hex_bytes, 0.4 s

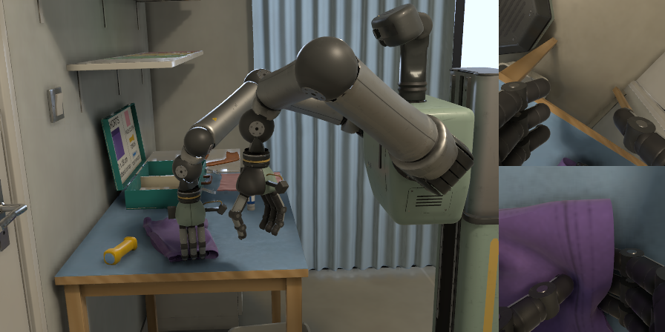R -167 554 1306, 0 100 4, 17 4 -99, 19, tips 0 -16 142, 23 20 146, 0 21 146, -23 20 146. L 2 419 1109, -3 100 0, -82 -3 -57, 54, tips 0 37 145, 23 -35 147, 0 -35 147, -23 -35 147. Base. Camera 1352, -1 24 97, 100 3 0

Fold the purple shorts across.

7FF7EA8097E67FD7FDCB680081C8078007E68018007EA8018007E67FF800800800800800800939800800800800800800800800800800800800800800800
